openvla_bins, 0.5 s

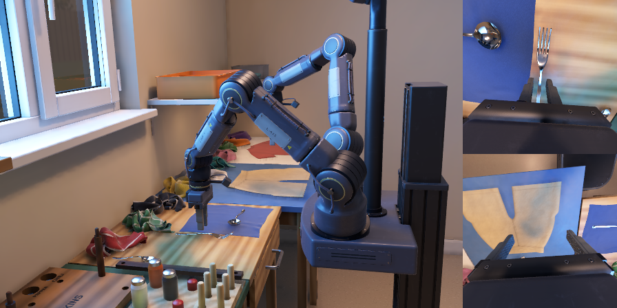R 178 -60 1862, 4 97 23, -24 23 -94, 110. L -93 227 1469, 4 97 23, -26 23 -94, 25. Base. Camera 1353, -4 -97 -23

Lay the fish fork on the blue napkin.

128 128 128 128 128 128 255 128 133 129 128 128 128 58 128 128 128
